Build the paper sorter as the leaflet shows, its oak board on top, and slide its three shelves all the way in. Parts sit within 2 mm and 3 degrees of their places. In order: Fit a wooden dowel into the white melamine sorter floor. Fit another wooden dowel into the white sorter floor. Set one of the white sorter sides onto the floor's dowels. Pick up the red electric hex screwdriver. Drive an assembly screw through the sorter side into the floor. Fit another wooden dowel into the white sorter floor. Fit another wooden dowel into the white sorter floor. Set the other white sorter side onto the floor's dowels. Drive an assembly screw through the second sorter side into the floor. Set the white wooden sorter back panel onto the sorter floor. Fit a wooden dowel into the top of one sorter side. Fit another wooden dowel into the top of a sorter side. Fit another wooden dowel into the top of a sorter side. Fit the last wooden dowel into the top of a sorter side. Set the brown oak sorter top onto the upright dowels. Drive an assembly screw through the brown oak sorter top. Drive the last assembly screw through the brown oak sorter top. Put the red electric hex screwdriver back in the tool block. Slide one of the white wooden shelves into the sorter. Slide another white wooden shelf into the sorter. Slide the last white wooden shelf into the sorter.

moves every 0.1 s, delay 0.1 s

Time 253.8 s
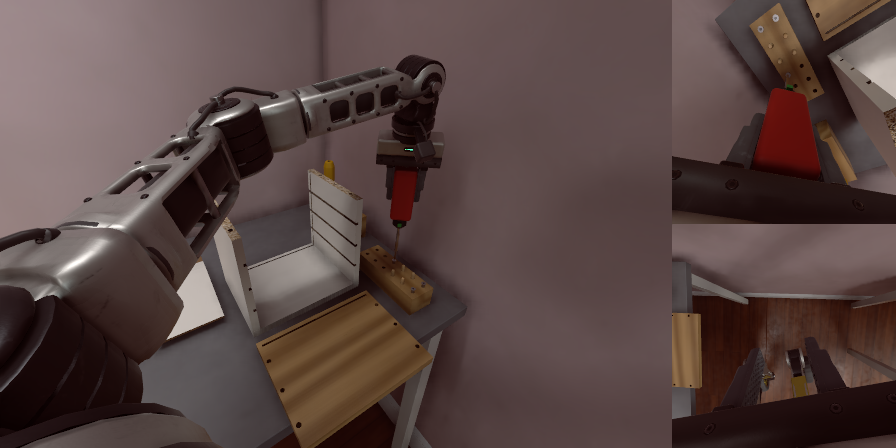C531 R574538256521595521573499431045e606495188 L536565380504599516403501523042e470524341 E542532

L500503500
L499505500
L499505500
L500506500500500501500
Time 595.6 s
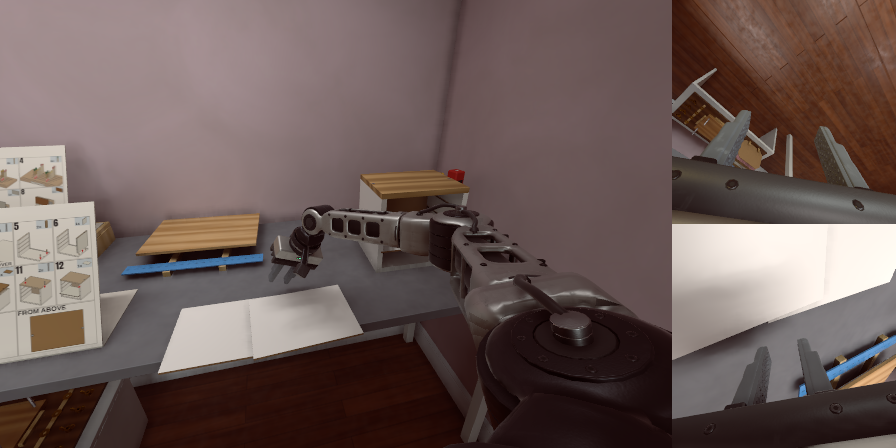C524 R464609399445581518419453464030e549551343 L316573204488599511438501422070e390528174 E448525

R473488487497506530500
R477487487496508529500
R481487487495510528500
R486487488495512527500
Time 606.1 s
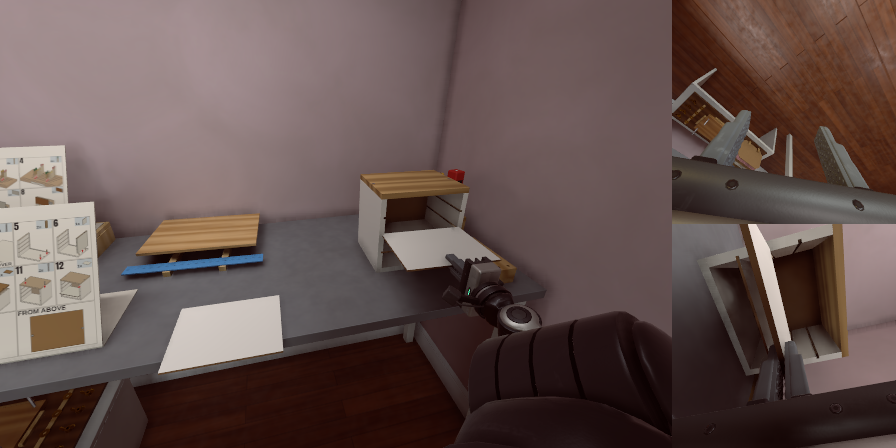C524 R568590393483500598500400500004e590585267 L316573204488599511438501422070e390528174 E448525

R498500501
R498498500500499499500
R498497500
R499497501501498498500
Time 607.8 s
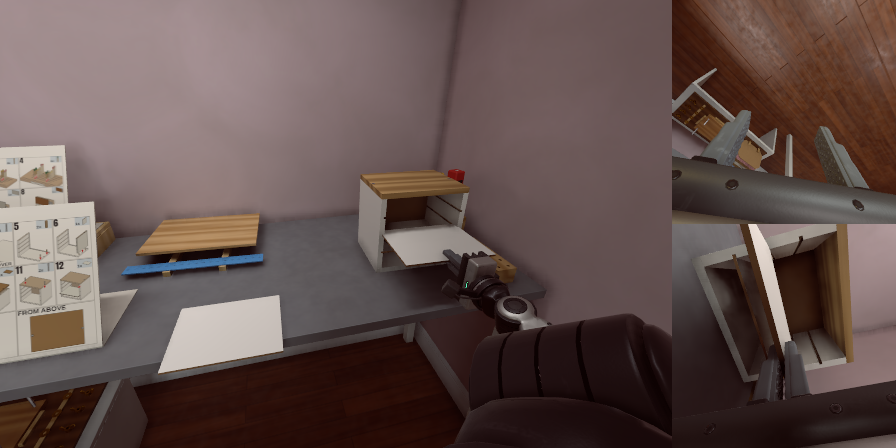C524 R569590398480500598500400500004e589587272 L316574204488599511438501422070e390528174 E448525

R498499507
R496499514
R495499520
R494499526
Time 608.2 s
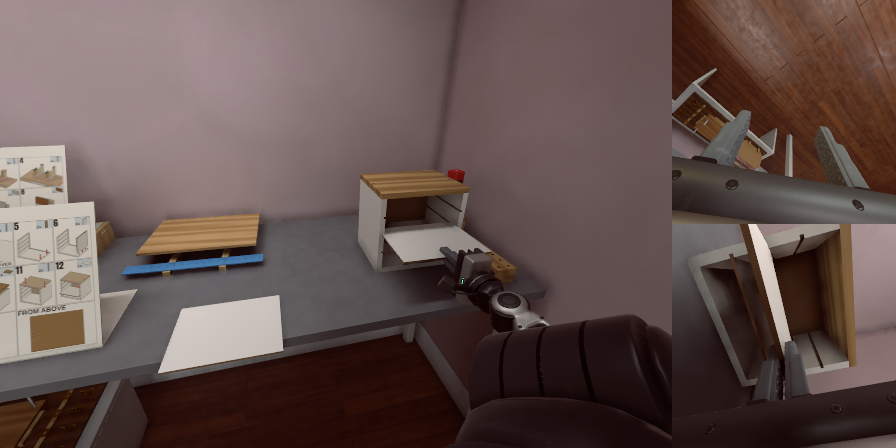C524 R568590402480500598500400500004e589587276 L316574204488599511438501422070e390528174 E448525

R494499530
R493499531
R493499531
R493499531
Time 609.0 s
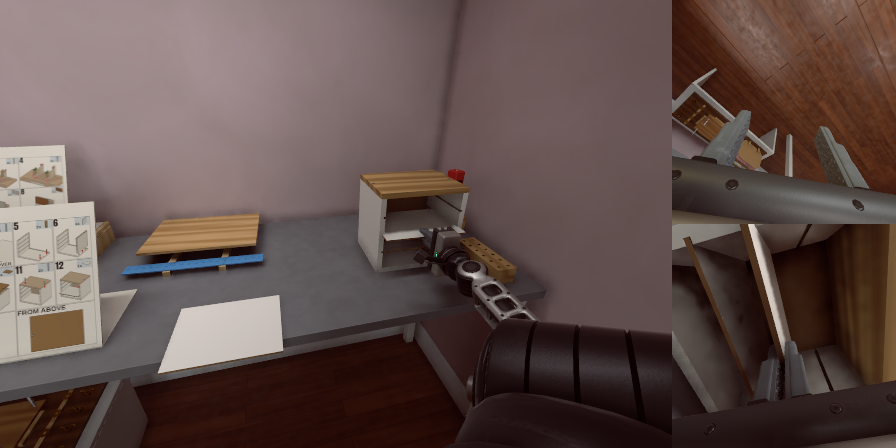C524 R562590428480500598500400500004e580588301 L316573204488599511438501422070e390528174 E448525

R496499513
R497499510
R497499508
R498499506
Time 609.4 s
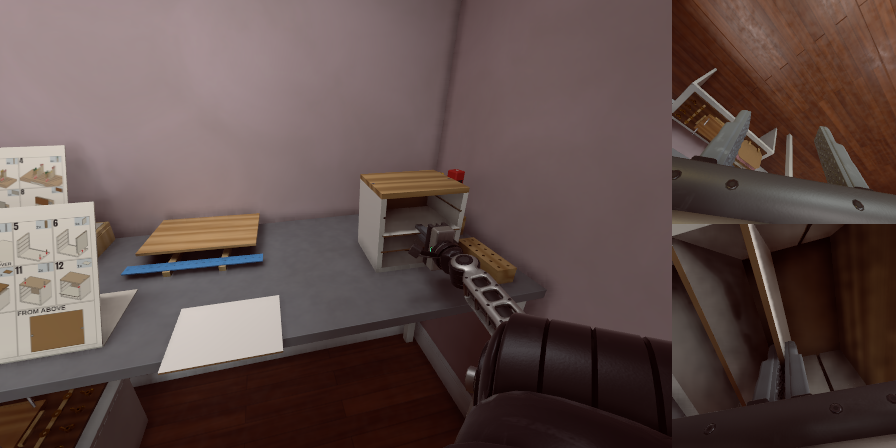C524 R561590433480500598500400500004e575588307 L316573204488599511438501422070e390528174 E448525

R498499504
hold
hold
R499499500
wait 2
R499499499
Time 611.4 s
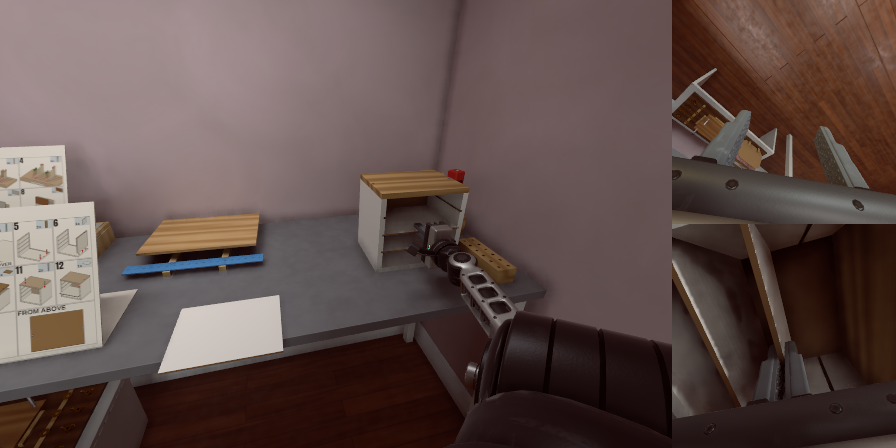C524 R561590435480500598500400500004e573588309 L316573204488599511438501422070e390528174 E448525

hold
R499499498
R500499497
R500499496
R500499496
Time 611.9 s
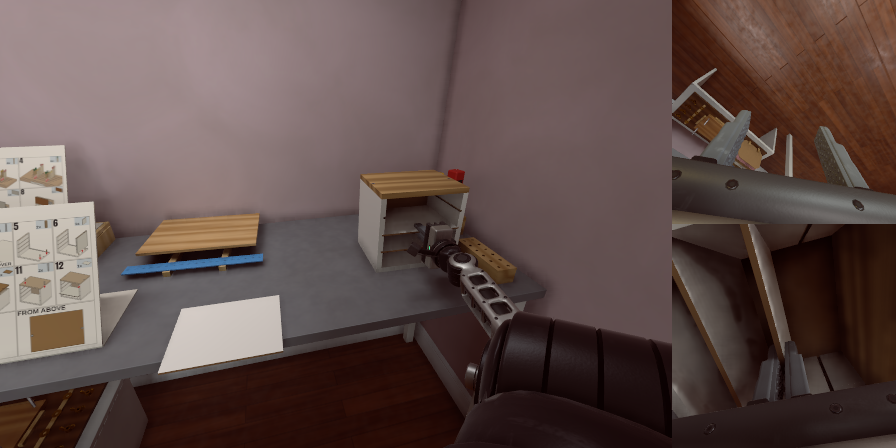C524 R561590435480500598500400500004e573588309 L316573204488599511438501422070e390528174 E448525

hold
hold
hold
R499499501
R499499502
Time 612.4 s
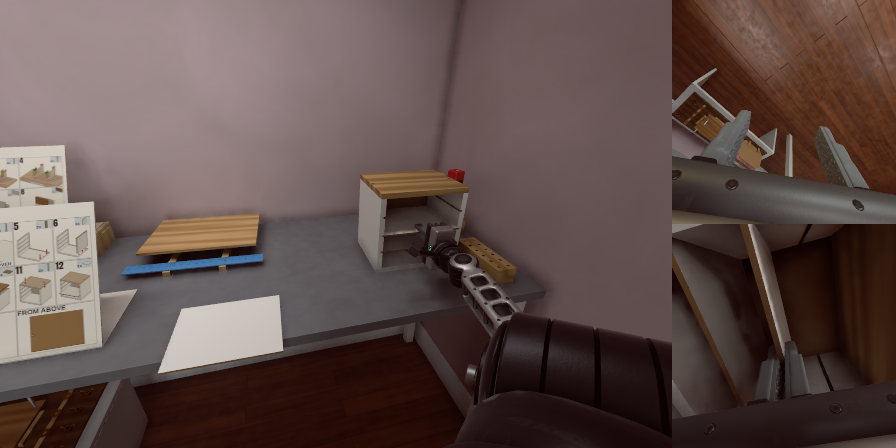C524 R561590434480500598500400500004e574588308 L316573204488599511438501422070e390528174 E448525

R499499503
R499499503
R499499502
hold
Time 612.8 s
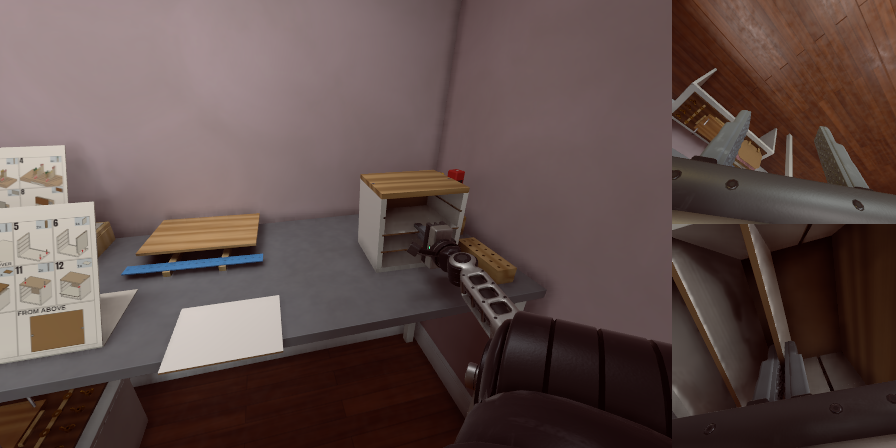C524 R561590435480500598500400500004e573588309 L316573204488599511438501422070e390528174 E448525

hold
R499499500500500500526
hold
hold
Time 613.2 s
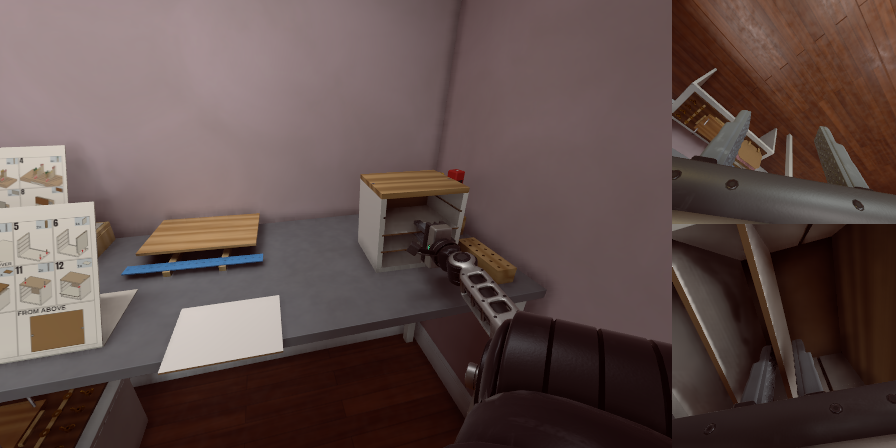C524 R561589435480500598500400500030e573588309 L316574204488599511438501422070e391528174 E448525

hold
R501501499
R502500495 L502499501500503500500
R502500489 L505498502499506501500
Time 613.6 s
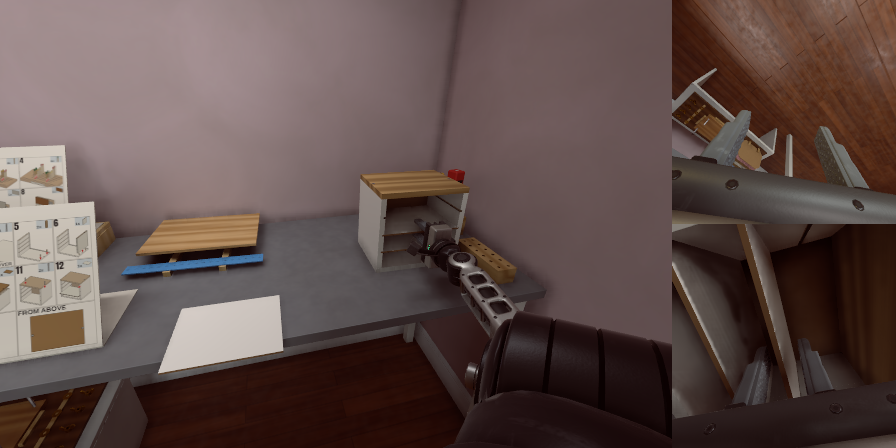C524 R561590435480500598500400500030e573588309 L316574204488599511438501422070e391528174 E448525

R504499481 L511495503499513502500
R506497474501501501500 L517493505498519503500
R503488473502504504500 L522490508497525504500
R497478477504508507500e529480484 L526489509497528504500
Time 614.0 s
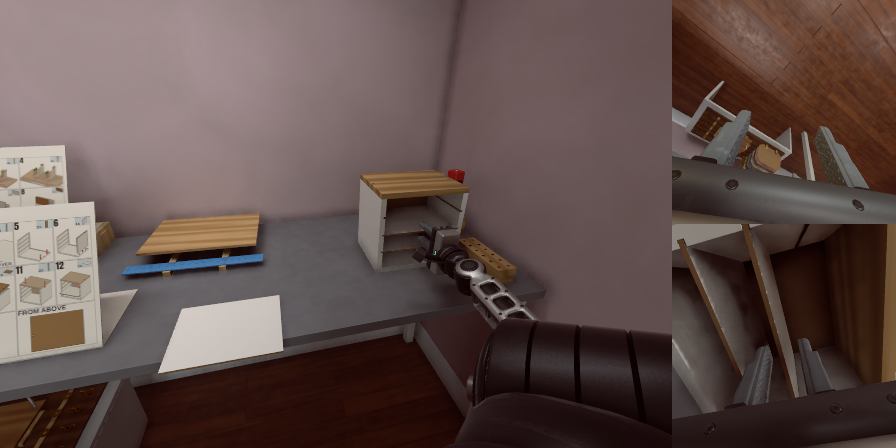C524 R563589426481499598501400499030e580587302 L322571206487598511422496438070e392528168 E448525

R487468478505513511500e521480493 L528489510497529504500
R479466476505518516500e509490499 L528489509497529504500
R470472472503519518500 L527488510496530504500
R464480467501519519500 L527489510496530504500
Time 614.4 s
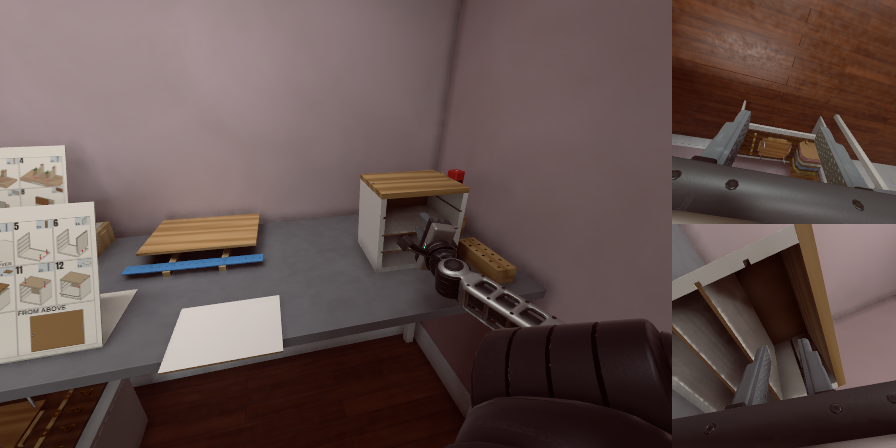C524 R556575416503491600519402490030e589580297 L334566210485598513403488477070e395527158 E448525

R459487465498517519500 L528489510496529504500
R455493465496513518500 L528489509496529504500e506496489
R452498467494509515500 L527489509496529505500
R450501468494506513500e458521516 L527489510496529505500
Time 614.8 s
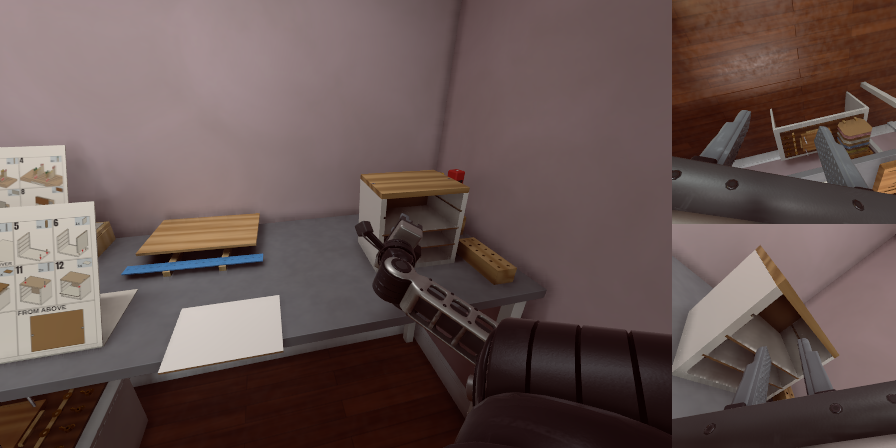C524 R538571401527499596542410488030e578589302 L346561214483598513404481522070e398527152 E448525

R448503468494504512500e456519514 L527489510496529504500
R447504469494501510500e455517510 L528488510496529504500
R447504469494498507500e456515505 L528488509495529505500
R447505469495495505500e458514502 L528489509495529505500
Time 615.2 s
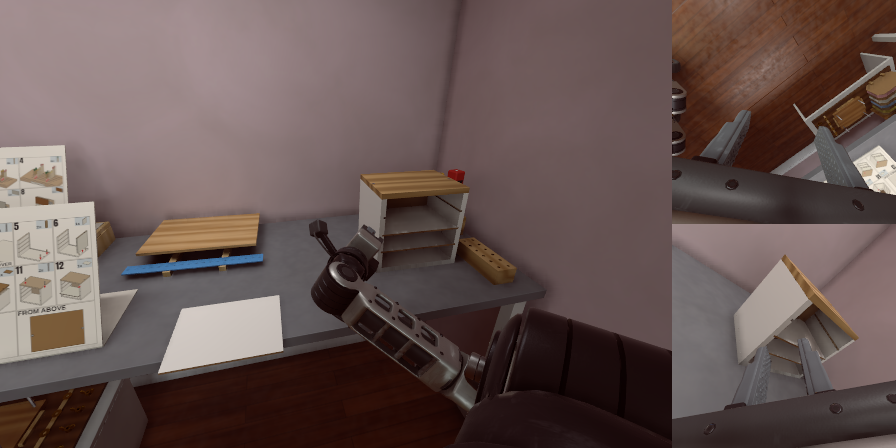C524 R516573387530513595555417494030e561597307 L358556218482597515425477562070e399526149 E448525

R447506468496494503500e461512498 L527489510495529505500
R447508467496493501500e464510495 L527489510495529505500
R448509467497491499500e468508493 L528488510495529505500
R450512466498490497500e473508490 L528489510495529505500
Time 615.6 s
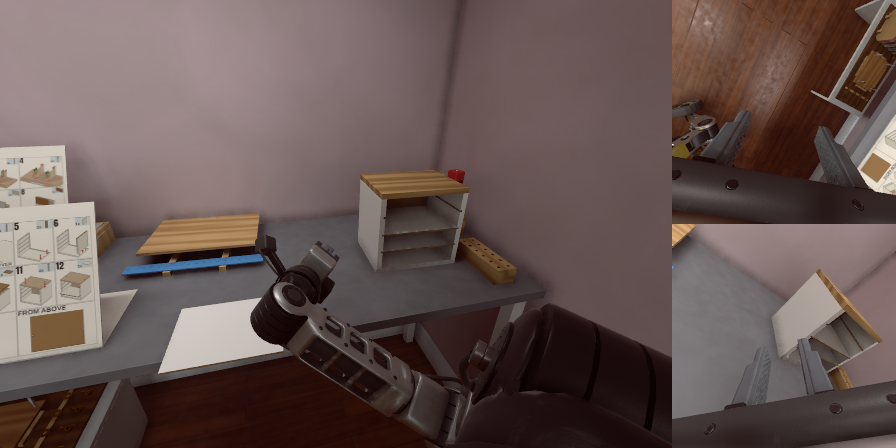C524 R493576373520520596558419505030e544602306 L370552222481597516460478589070e400524149 E448525

R452515465500490495500e477507488 L527488510495529506500
R454517464501489493500e481506487 L527489510495529506500
R456522463502489491500e486506487 L528489509495529505500
R459526464503488489500 L528489510494529505500
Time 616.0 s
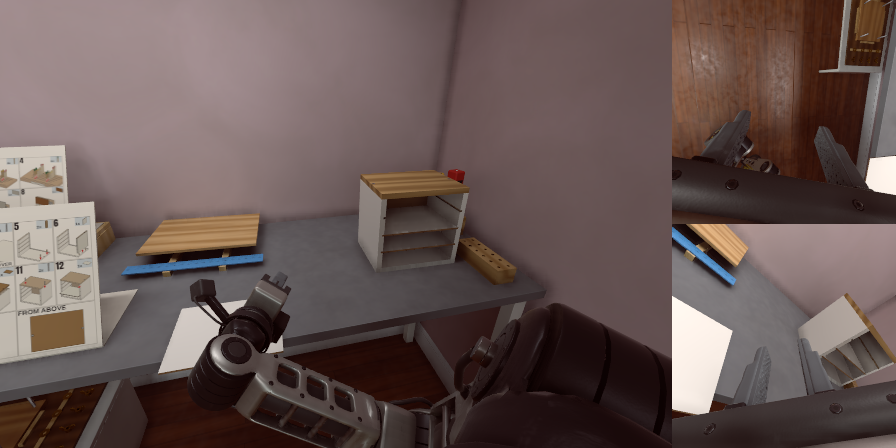C524 R472583357507519598549414513030e533605302 L382547226479596517504484599070e400522150 E448525

R462532466505488487500 L527489510494528506500
R465537469506488485500 L527489510494528506500
R470543474508488484500e500502494 L525490508495525505500
R476547481509489483500e502501498 L520491507496521504500
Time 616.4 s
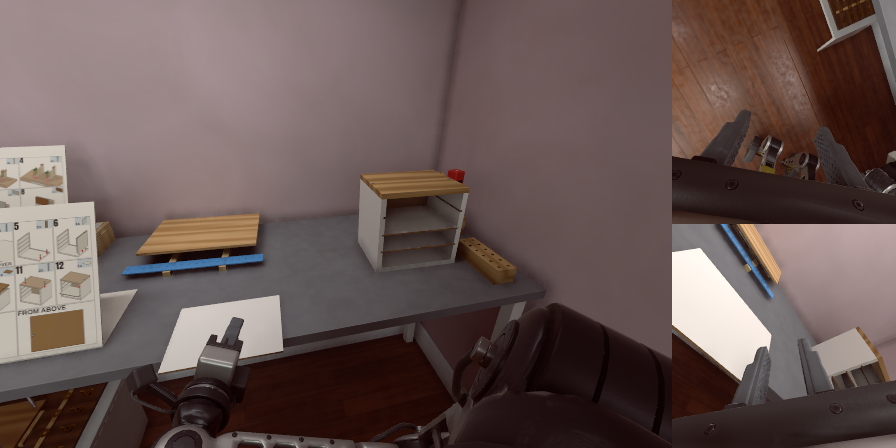C524 R456597343493511599528405513030e530608296 L394542230478596518546494589070e398518154 E448525

R483547492509490483500e503500501 L513494505497515503500
R489541500508491485500e503499504 L507497503498509502500
R494530504506494490500
R497518505504496494500 L501500500500501500500
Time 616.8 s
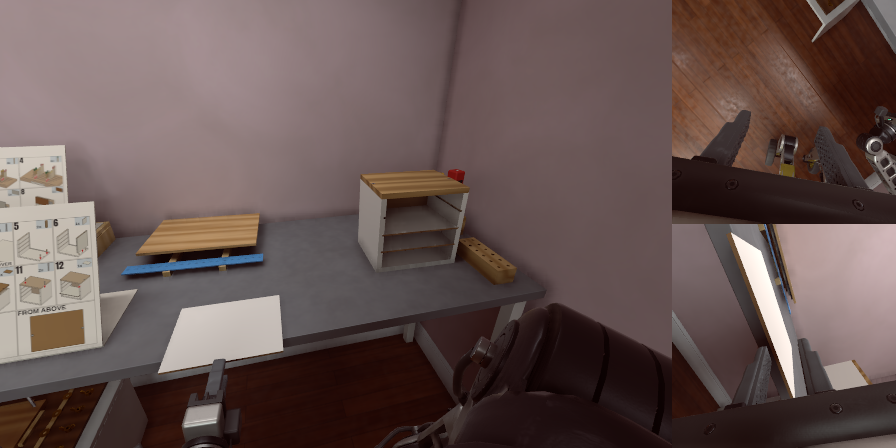C524 R449616340481501598504400502030e531608296 L399539232477596518562500578070e398516157 E448525

R499508503
hold
hold
R499500506
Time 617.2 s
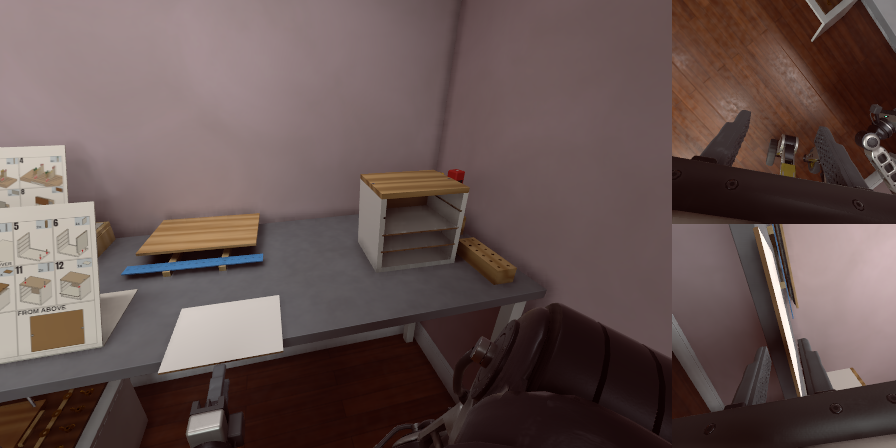C524 R449619341479500598500400500030e531607297 L399539232477596519563500578070e398516157 E448525

R498500511500500499500
R498499515
R497499516
R496500518499500500500
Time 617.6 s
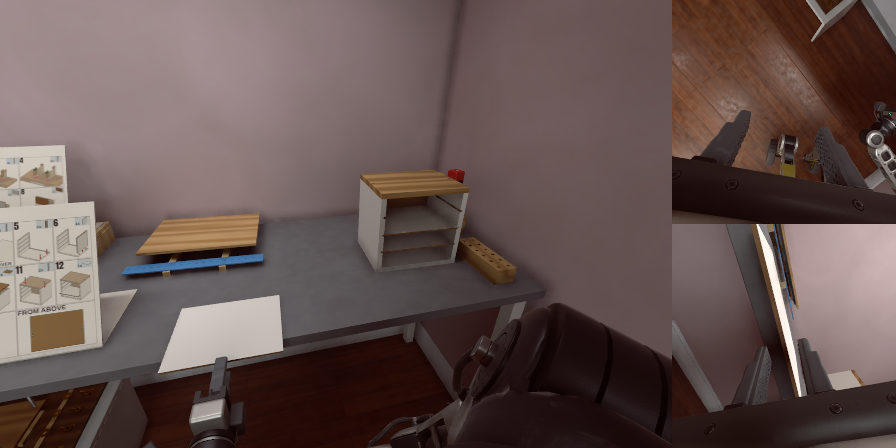C524 R448619346479500598500400500030e531607298 L399540232477596519563500578070e398516157 E448525

R496501519
R496500515
R497500509
R499500504
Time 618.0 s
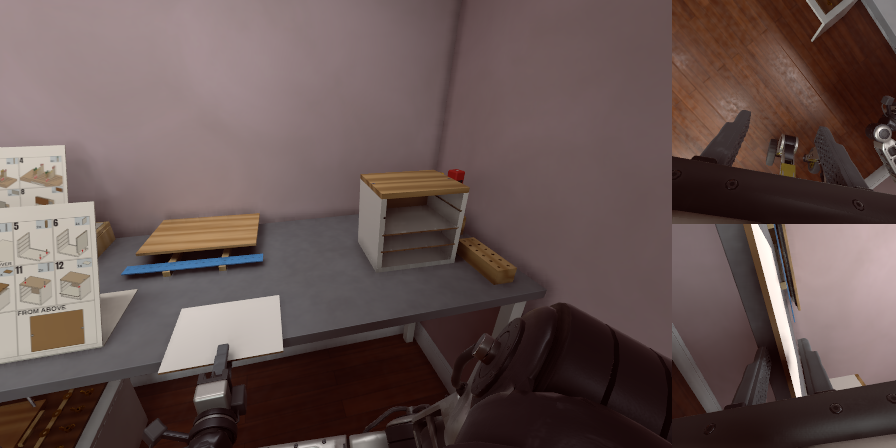C524 R446619353479501598500400500030e529606301 L399540232477596519563500578070e398516157 E448525

hold
hold
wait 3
R500501500
hold
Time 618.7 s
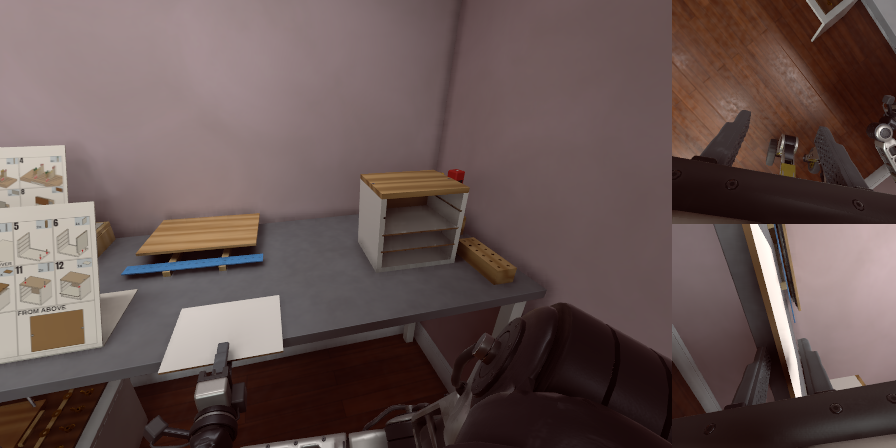C524 R446619354479501598500400501030e529605301 L399540232477596519563500578070e398516157 E448525

hold
R500500500
hold
R500500500500500500470
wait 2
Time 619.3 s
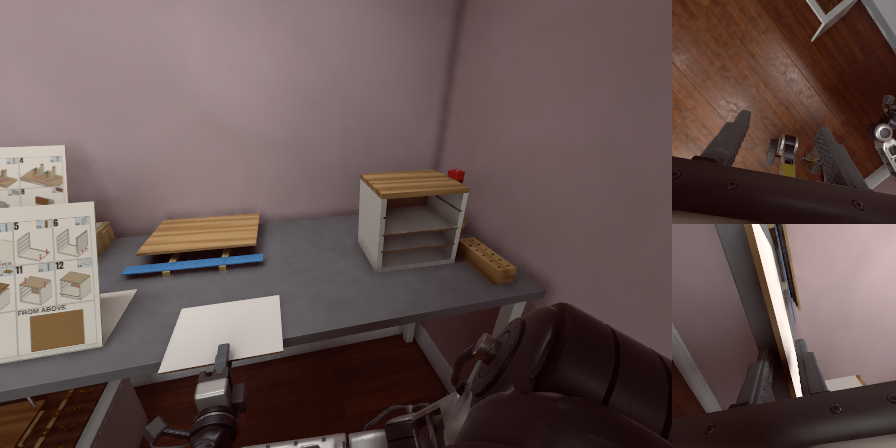C524 R446619354479501598500400501009e529606301 L399539232477596519563500578070e398516157 E448525

hold
R501501500
R501497500
R500492500
R500481500e502497507
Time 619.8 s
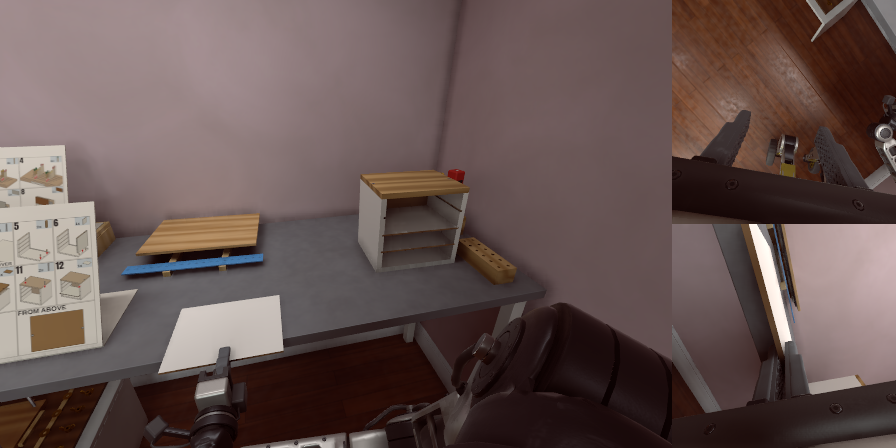C524 R447619354479501598500400501004e529605301 L399540232477596519563500578070e398516157 E448525

R500473501
R501469502502502500500
R503468504502505500500
R509468509503511500500
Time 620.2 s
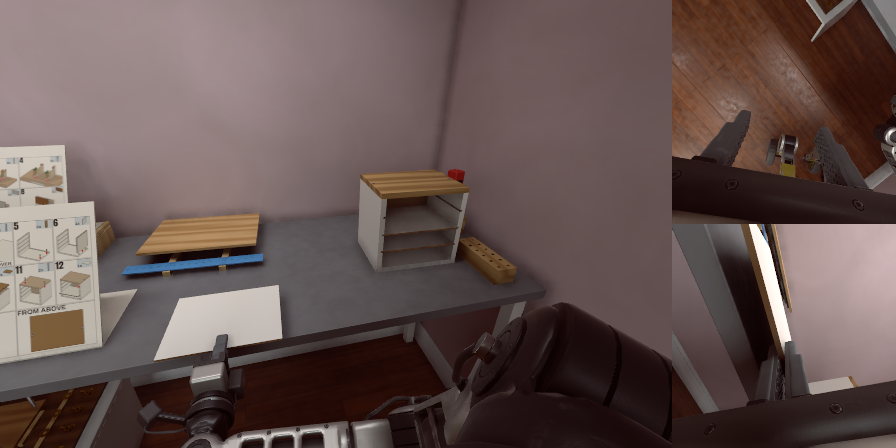C524 R447609354480501598499400501004e530604304 L399539232477596519563500578070e398516157 E448525

R517469516503517500500
R528468525504521500500e487494509
R537466532505523500500e493491514
R544465533506522501500e500491515
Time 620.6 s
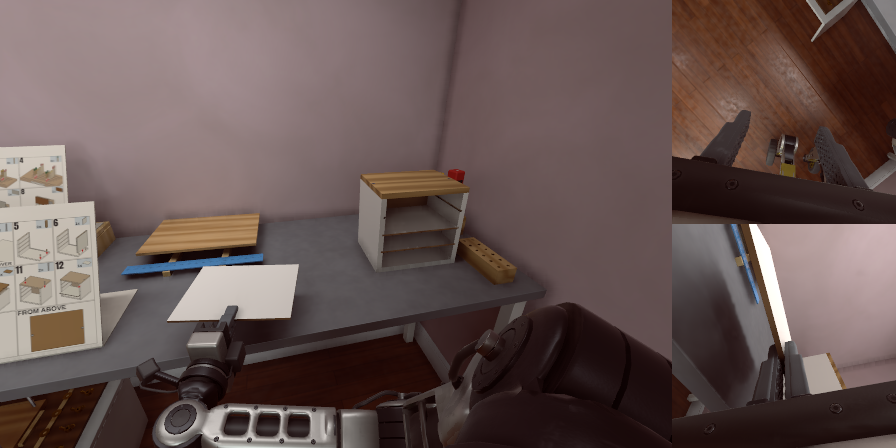C524 R454596361503497600499400498004e525603305 L399539232477596519563500578070e398516157 E448525

R547466531505520501500e504496507
R549466528505518502500e506500502
R550467525505517502500e506500502
R551466523506516502500e507499504
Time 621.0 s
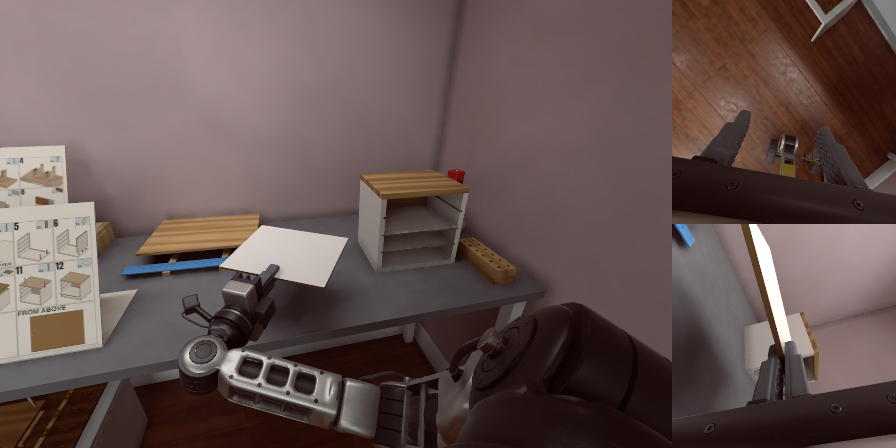C524 R474581374533491594499400491004e525601309 L399540232477596519563500578070e398516157 E448525

R552466520506516503500e507499503
R553466517506515503500
R553466516506514503500
R553465513506513503500e510495509
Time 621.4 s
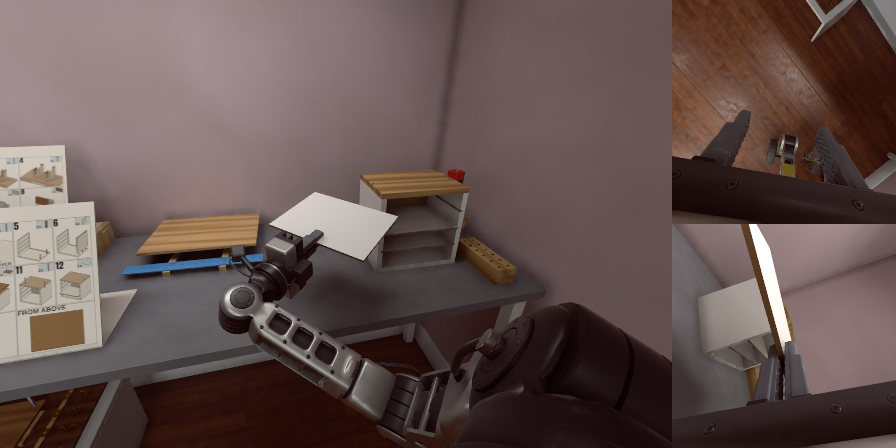C524 R497566383555486583500401484004e529600311 L399540232477596519563500578070e398516157 E448525

R552465510507512504500e508496507
R552465508507512504500
R553464506507511504500
R553464504507510504500
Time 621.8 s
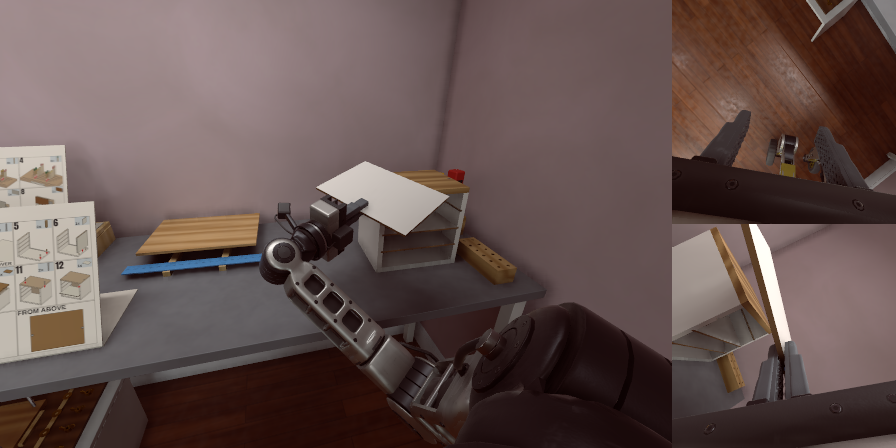C524 R520551388570483569502403475004e533597316 L399539232477596519563500578070e398516157 E448525

R552463501508510504500
R551463499509509504500e519486514
R551463497509508504500e520485513
R552463495509508504500e519485511
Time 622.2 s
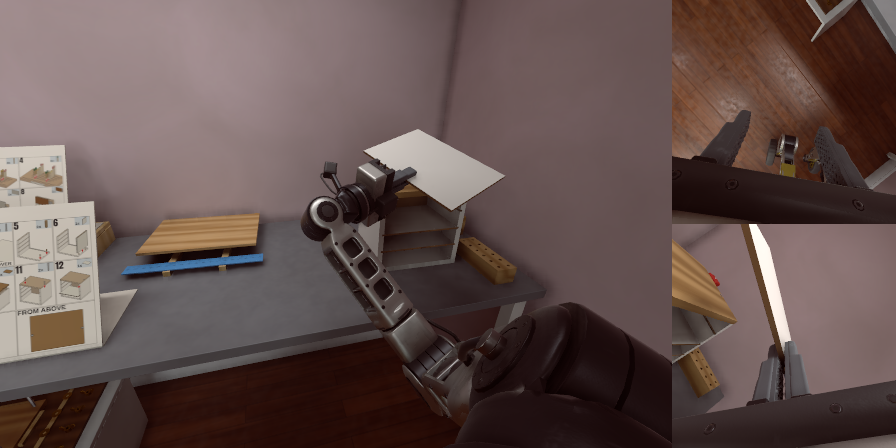C524 R543536388581481556504407463004e541592321 L399539232477596519563500578070e398516157 E448525

R551463494509507504500e517486510
R550464492510505503500e518487508
R549464490511503502500e519488506
R549464490512501501500e521491502
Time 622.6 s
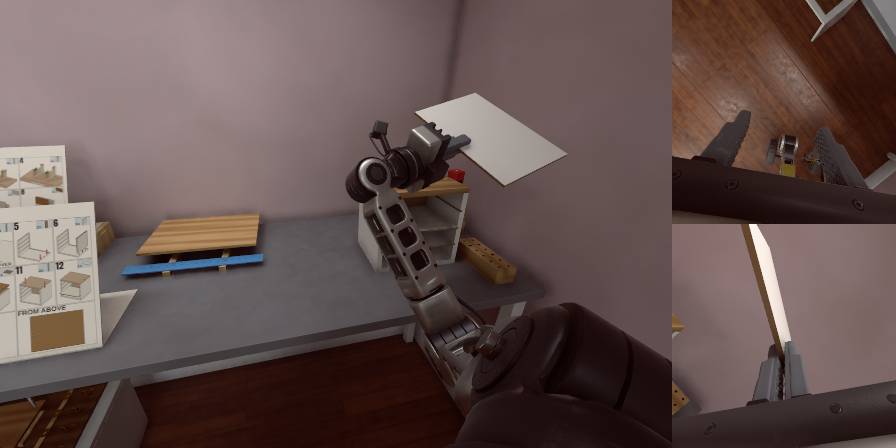C524 R565520386587480545505413451004e548586326 L399540232477596519563500578070e398516157 E448525

R547466490512498498500
R540476493512491493500
R530488497511485487500
R514509502505481483500
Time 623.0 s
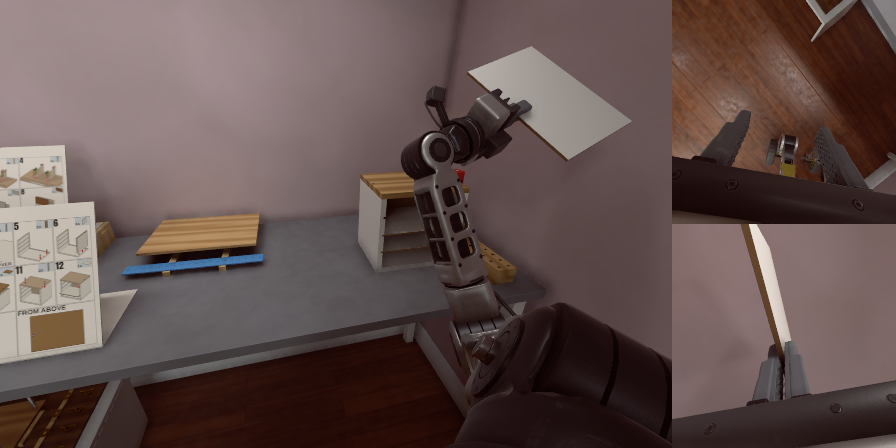C524 R585506382584469545506423437004e557585324 L399540232477596519563500578070e398516157 E448525

R498528506499479481500
R488543507495478481500e525527432
R485552506492478483500e529516428
R484558504489478485500
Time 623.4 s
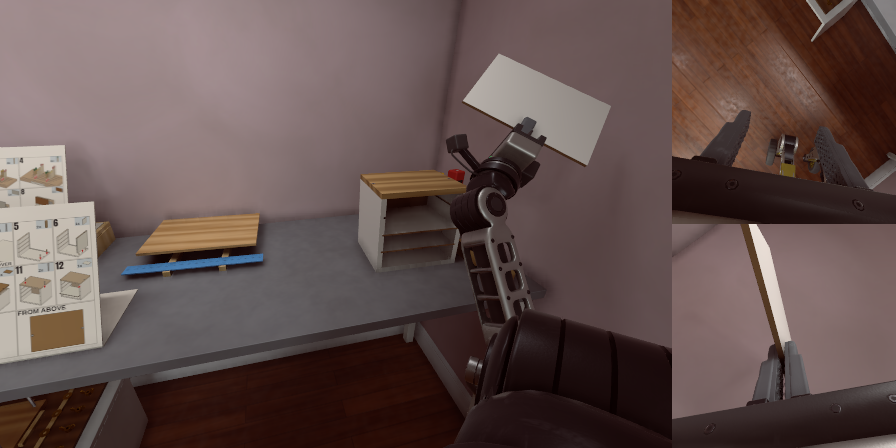C524 R587517384555451567506422438004e567598300 L399540232477596519563500578070e398516157 E448525

R484561503487479486500
R484563502485480488500
R485565501483480490500
R485565501482480491500
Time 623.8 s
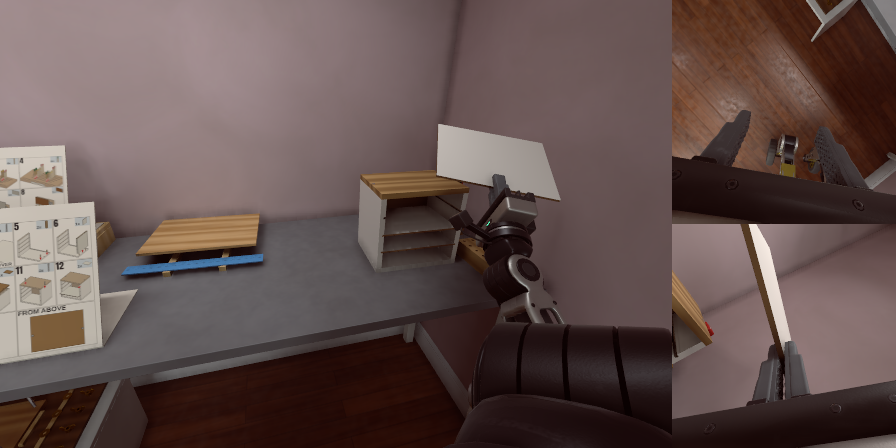C524 R580543385520458589506410457004e577598272 L399540232477596519563500578070e398516157 E448525

R485562503480482492500
R485552506480484493500
R486540507482487495500
R489526507487491497500
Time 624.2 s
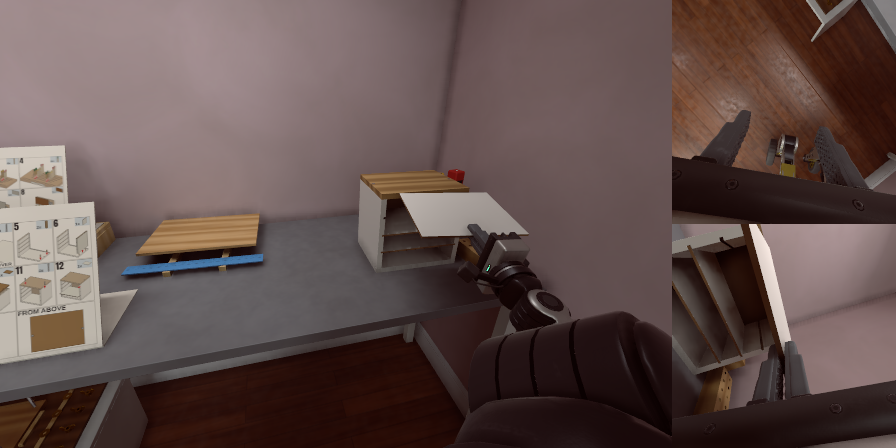C524 R573569386490486598503401486004e590585261 L399540232477596519563500578070e398516157 E448525

R493513506493494498500
R497504504497497499500
hold
R500499500
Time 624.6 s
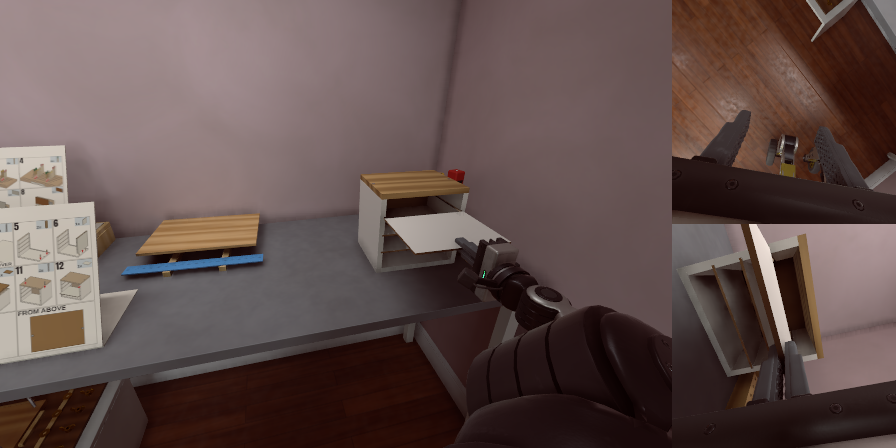C524 R570577389480500598500400500004e598574265 L399540232477596519563500578070e398516157 E448525

hold
hold
R502499501501502500500
R503499502501504500500e501499502
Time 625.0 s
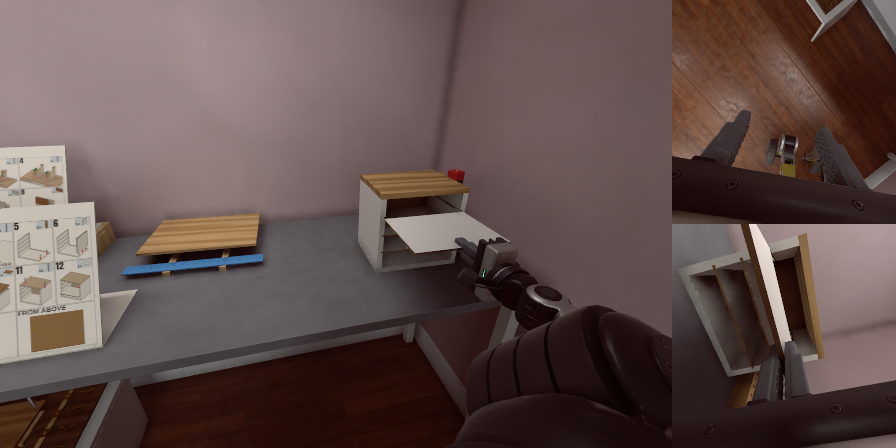C524 R570577389480500598500400500004e598574265 L399540232477596519563500578070e398516157 E448525

R500499503501504500500e502498504
R497499505e501500506
R496499505501501500500e500501506
R497499503e500501504
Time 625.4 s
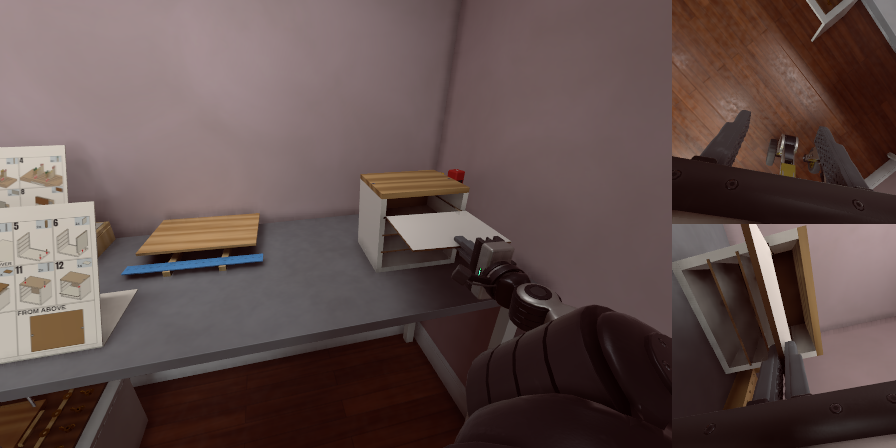C524 R570577391484500599500400500004e599573267 L399539232477596518563500578070e398516157 E448525

R497499501e499501502
R497499500e499501501
R498498500e500500501
R498497500e500500500
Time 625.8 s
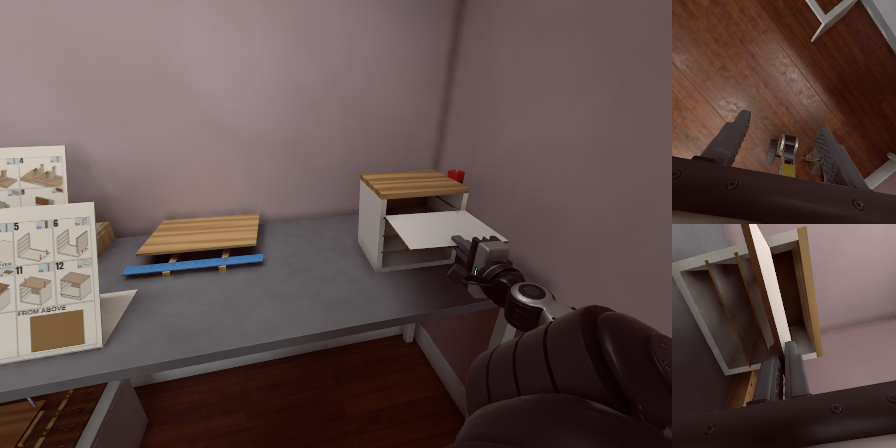C524 R569577391485499599500400499004e599573268 L399540232477596519563500578070e398516157 E448525

R498498500e499502500
R498501500e498505499
R499504500e497507498
R499504500e497505499
